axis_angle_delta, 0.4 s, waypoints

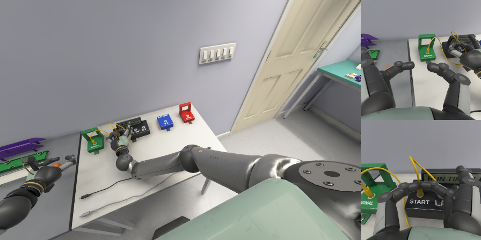R 710 120 873, 99 9 -10, 10 -100 2, 0, tips 0 -12 131, 23 78 145, 0 4 133, -23 78 145. L 572 325 953, 90 -19 -39, -22 -98 -2, 24, tips 0 22 129, 23 -103 129, 0 -20 130, -23 -103 129. Base. Camera 125 -29 1478, 63 -27 -73, -39 -92 0

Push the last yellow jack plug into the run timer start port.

right position: 0.2 0.1 0.0; rotation: -0.98 0.00 0.19 0.2; gripper: 1.7; thumb: 0.0 -0.7 -0.2; index: 0.0 2.1 -1.3; middle: 0.0 1.4 -0.3; ring: 0.0 2.3 -1.4
left position: -2.0 -0.1 -0.4; rotation: 0.24 0.38 -0.89 9.7; gripper: 2.6; thumb: 0.0 0.1 0.0; index: 0.0 0.1 0.1; middle: 0.0 -0.1 0.0; ring: 0.0 0.0 0.0
base: 0.0 0.0 0.0
